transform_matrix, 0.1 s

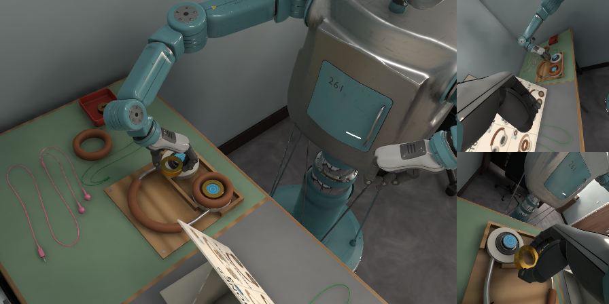R 509 -234 78, 1 0 -100, -79 61 -1, 48, tips 15 14 124, 21 78 125, 4 76 125. L 386 202 308, 0 0 -100, -57 82 0, 0, tips 21 -44 80, 18 -45 123, 6 -44 75. Base. Camera 1004 285 969, -53 -38 -75, -67 73 10
right matrix: -0.610 -0.793 0.006 0.509 -0.793 0.610 -0.004 -0.234 0.000 -0.007 -1.000 0.078; gripper: 0.048; thumb: 0.015 0.014 0.124; index: 0.021 0.078 0.125; middle: 0.004 0.076 0.125
left matrix: -0.823 -0.568 0.001 0.386 -0.568 0.823 0.003 0.202 -0.003 0.002 -1.000 0.308; gripper: 0.000; thumb: 0.021 -0.044 0.080; index: 0.018 -0.045 0.123; middle: 0.006 -0.044 0.075
base: 0.000 0.000 0.000

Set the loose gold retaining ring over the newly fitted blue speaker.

right matrix: -0.293 -0.956 -0.001 0.481 -0.956 0.293 -0.006 -0.247 0.006 -0.001 -1.000 0.077; gripper: 0.033; thumb: 0.016 0.035 0.121; index: 0.020 0.065 0.123; middle: 0.005 0.068 0.123
left matrix: -0.823 -0.568 0.002 0.386 -0.568 0.823 0.003 0.202 -0.003 0.002 -1.000 0.308; thumb: 0.021 -0.044 0.081; index: 0.017 -0.047 0.124
